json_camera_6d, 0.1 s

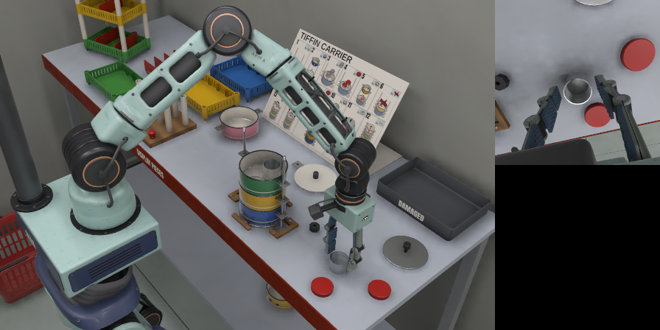R 217 205 1279, 1 77 63, 62 50 -61, 58. Base. Camera 1011, 0 -78 -63
{"arm": {"position": [0.217, 0.205, 1.279], "rotation": [0.788, -0.395, 0.472, 0.615, 0.497, -0.612], "gripper": 0.058}, "base": [0.000, 0.000, 0.000]}

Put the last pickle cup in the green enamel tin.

{"arm": {"position": [0.217, 0.210, 1.284], "rotation": [0.788, -0.397, 0.470, 0.615, 0.495, -0.613], "gripper": 0.058}, "base": [0.000, 0.000, 0.000]}
